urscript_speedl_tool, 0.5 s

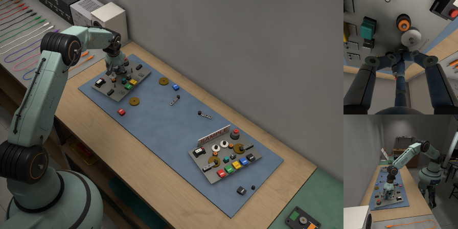R -235 1184 1257, 3 96 29, -72 -18 67, 7, tips 0 -9 145, 11 7 145, -11 6 146. Base. Camera 2085, 1 77 64, 100 -2 0

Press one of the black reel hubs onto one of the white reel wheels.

speedl(in_tool([0.001, -0.001, -0.003, 0.00, 0.00, 0.00]), a=5)
rq_move(255)
set_thumb([0.000, -0.036, 0.020])
set_index([0.047, 0.025, 0.031])
set_middle([-0.048, 0.026, 0.033])
set_base([0.000, 0.000, 0.000])
